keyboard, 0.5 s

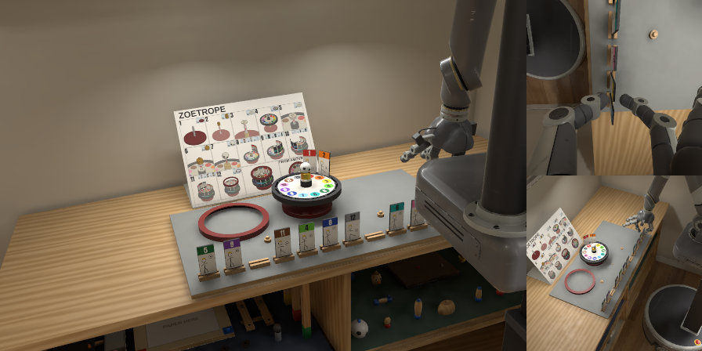R 405 523 1083, -4 99 11, -29 -12 95, 17, tips 0 -21 175, 30 125 157, 0 19 178, -30 125 157. Base. Camera 1414, -3 40 92, 100 7 0

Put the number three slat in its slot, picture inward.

> f17 w1
